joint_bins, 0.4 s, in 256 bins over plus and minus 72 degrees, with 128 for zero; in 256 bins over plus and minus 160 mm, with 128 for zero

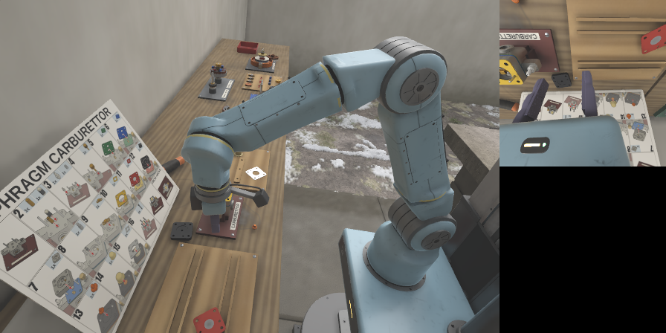R joints -15 25 1 95 -18 74 -20, 535 140 114, -6 2 -100, -24 97 4, 56. Torso joints 432. Camera 451 539 579, 5 -80 -60, -99 -13 8

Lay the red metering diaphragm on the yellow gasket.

115 138 137 120 125 134 126 197 128
